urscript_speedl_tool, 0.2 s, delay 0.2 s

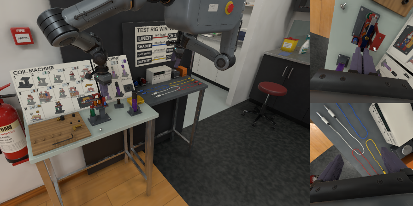R 166 425 1307, -17 98 11, -17 -14 97, 94. L -258 482 883, 0 100 0, -72 0 69, 7. Base. Camera 1523, 2 51 86, 100 -5 0

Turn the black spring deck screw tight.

speedl(in_tool([0.000, 0.000, 0.000, 0.00, 0.00, 0.00]), a=5) # right
rq_move(0) # right
speedl(in_tool([0.004, -0.020, 0.000, -0.01, 0.00, 2.01]), a=5) # left
rq_move(254) # left
set_base([0.000, 0.000, 0.00])
